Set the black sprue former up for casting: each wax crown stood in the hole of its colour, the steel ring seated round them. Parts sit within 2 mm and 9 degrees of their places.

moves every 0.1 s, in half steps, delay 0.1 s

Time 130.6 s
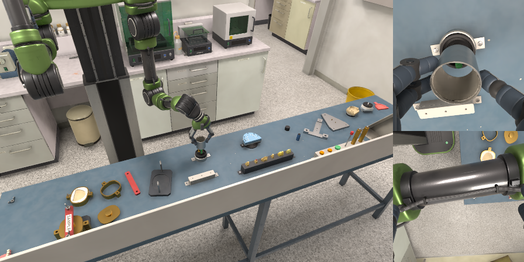C539 R355572478500600500537500407126t500425646i512574647m488574647e374597438 L500715497500600500599500512040t500528645i512471646m488471646e435687562

hold
hold
L499514502500500504500
L500532500499500509500
L500544500498500511500
L500544500
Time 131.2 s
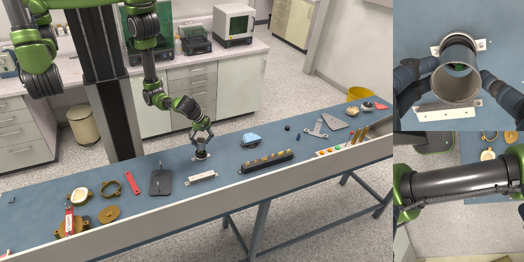C539 R355572478500600500537500407126t500425646i512574647m488574647e374597438 L501718498497600500599503513040t500528645i512471646m488471646e435687562

L499534502
L499524502
L499516502
L499514502
hold
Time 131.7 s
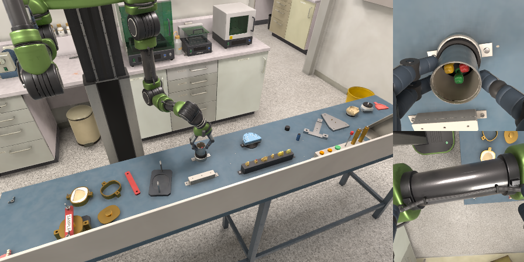C539 R355572478500600500537500407126t500425646i512574647m488574647e374597438 L501725497494600499599506513040t500528645i512471646m488471646e434687562

Lt500474490m500524492
hold
hold
L498512503
L498518503
L498526503
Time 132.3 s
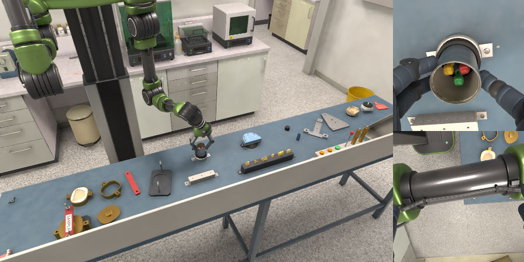C539 R355572478500600500537500407126t500425646i512574647m488574647e374597438 L501726497495600499599505512040t500527644i512471646m488471646e434687563

L498528503
hold
Lt500473490i500524494m500523494
L498510503
L498504503
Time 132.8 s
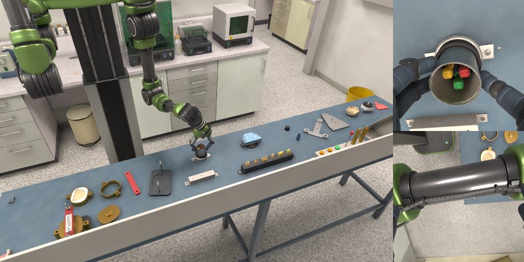C539 R354572478500600500537500407126t500425646i512574647m488574647e374598438 L501728497495600499599505512040t500527644i512471646m488471646e434687563

L498502503
hold
hold
hold
L498500503
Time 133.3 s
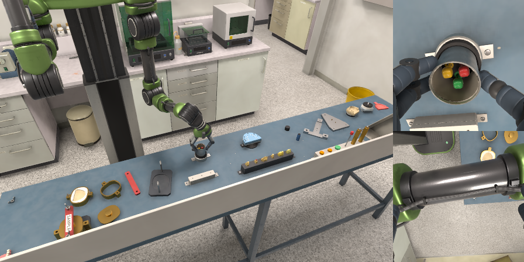C539 R355572478500600500537500407126t500425646i512574647m488574647e374597438 L501728497495600499599505512040t500527644i512470647m488471646e434687563

L498498503
L498496503
hold
L498494503
hold
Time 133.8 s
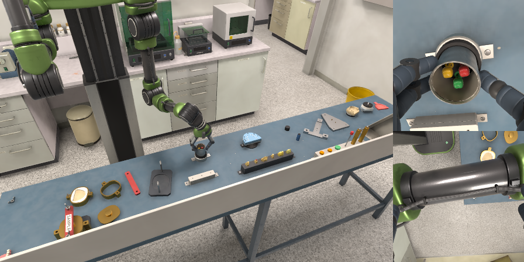C539 R355572478500600500537500407126t500425646i512574647m488574647e374597438 L501727497495600499599505512040t500527644i512470647m488471647e434687563

hold
L499498502
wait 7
Lt500474491i500523493m500522493
L499498502500498500500t500487497i500511498m500511498
L498496503t500501500i500500501m500500501
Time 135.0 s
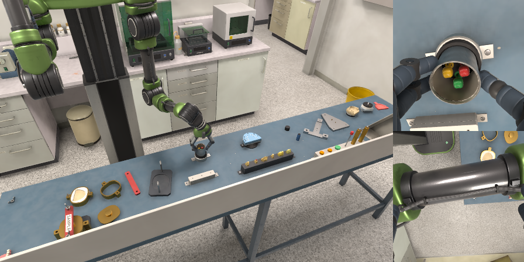C539 R355572478500600500537500407126t500425646i512574647m488574647e374597438 L501727497495600499599505512040t500527644i512470647m488471647e434687563

L498496503500496500500t500501500i500498500m500498500
Lt500502500i500497500m500497500
L499498502500496500500t500503499i500497499m500497499
L499494502t500507500i500493499m500494499
L499472502t500508501i500495500
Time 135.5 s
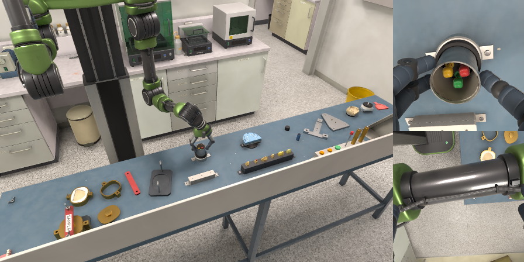C539 R355572478500600500537500407126t500425646i512574647m488574647e374597438 L501727497495600499599506514046t500530644i512468647m488468647e434687563

L499444502
L499420502i500499500
L497412501
L497416501
L499428502
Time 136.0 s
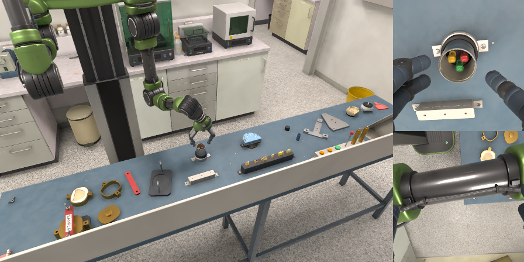C539 R355572478500600500537500407126t500425646i512574647m488574647e374597438 L501717498495600499599505515059t500538645i512462647m488462646e436687560

L499454502
L499478502
hold
hold
hold
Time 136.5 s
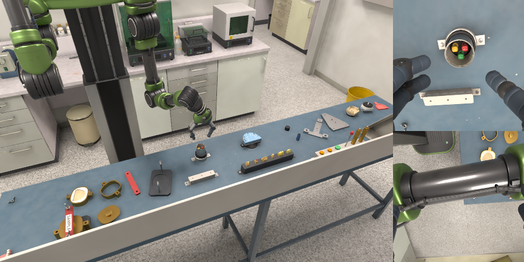C539 R355572478500600500537500407126t500425646i512574647m488574647e374597438 L501706498495600499599506515059t500539645i512462647m488462646e438687557

hold
hold
hold
hold
hold
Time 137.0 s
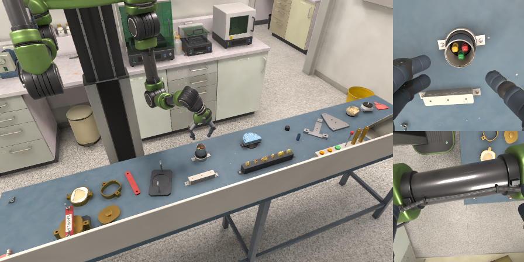C539 R355572478500600500537500407126t500425646i512574647m488574647e374597438 L501706497494600499599506515059t500539645i512462647m488462646e439687557

hold
hold
hold
hold
hold
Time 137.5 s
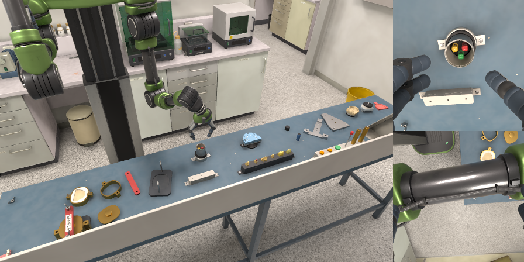C539 R355572478500600500537500407126t500425646i512574647m488574647e374597438 L501706497494600499599506515059t500539645i512462647m488462646e439687557

done
